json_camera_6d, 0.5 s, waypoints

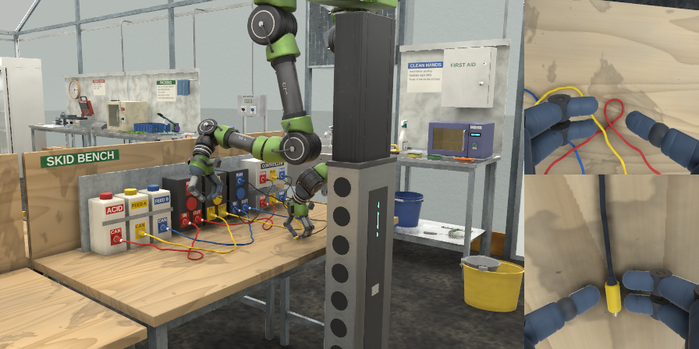R 141 244 1907, 4 99 9, 71 4 -71, 20, tips 0 -19 129, 12 18 131, -12 18 131. L -178 86 1630, 19 98 -1, -66 12 -74, 24, tips 0 21 130, 12 -20 130, -12 -20 130. Base. Camera 546, 0 -99 -16
{"right": {"position": [0.141, 0.244, 1.907], "rotation": [0.707, -0.095, 0.701, 0.706, 0.038, -0.707], "gripper": 0.020, "thumb": [0.000, -0.019, 0.129], "index": [0.012, 0.018, 0.131], "middle": [-0.012, 0.018, 0.131]}, "left": {"position": [-0.178, 0.086, 1.630], "rotation": [0.729, -0.151, -0.668, -0.657, 0.120, -0.744], "gripper": 0.024, "thumb": [0.000, 0.021, 0.130], "index": [0.012, -0.020, 0.130], "middle": [-0.012, -0.020, 0.130]}, "base": [0.000, 0.000, 0.000]}

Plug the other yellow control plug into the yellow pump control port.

{"right": {"position": [0.141, 0.252, 1.909], "rotation": [0.707, -0.095, 0.701, 0.706, 0.038, -0.707], "gripper": 0.005, "thumb": [0.000, -0.013, 0.130], "index": [0.012, 0.010, 0.131], "middle": [-0.012, 0.010, 0.131]}, "left": {"position": [-0.178, 0.086, 1.630], "rotation": [0.730, -0.139, -0.670, -0.660, 0.115, -0.743], "gripper": 0.024, "thumb": [0.000, 0.021, 0.129], "index": [0.012, -0.020, 0.130], "middle": [-0.012, -0.021, 0.131]}, "base": [0.000, 0.000, 0.000]}
